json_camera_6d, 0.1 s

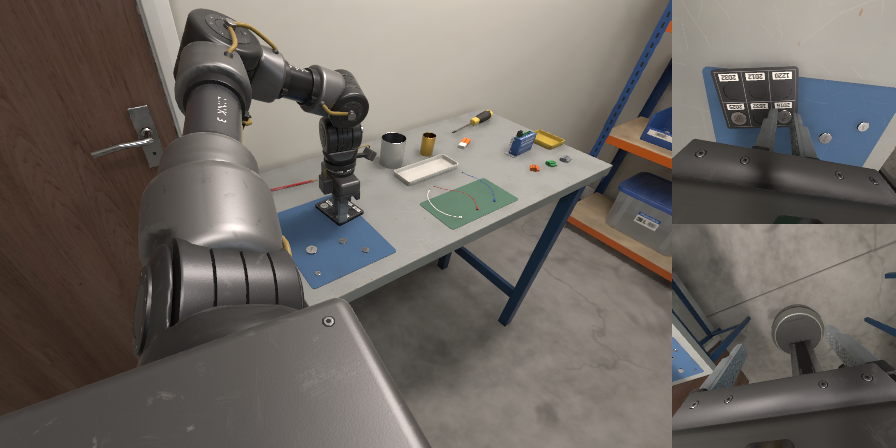R 352 115 253, 0 76 65, 40 59 -70, 110. L 9 -24 841, 1 76 65, 40 59 -70, 19. Camera 545, 0 -76 -65
{"right": {"position": [0.352, 0.115, 0.253], "rotation": [0.915, -0.261, 0.308, 0.404, 0.591, -0.698], "gripper": 0.110}, "left": {"position": [0.009, -0.024, 0.841], "rotation": [0.915, -0.266, 0.304, 0.404, 0.591, -0.699], "gripper": 0.019}}

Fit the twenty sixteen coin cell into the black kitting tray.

{"right": {"position": [0.353, 0.115, 0.253], "rotation": [0.915, -0.261, 0.308, 0.404, 0.592, -0.698], "gripper": 0.110}, "left": {"position": [0.009, -0.024, 0.842], "rotation": [0.915, -0.266, 0.304, 0.404, 0.591, -0.698], "gripper": 0.034}}
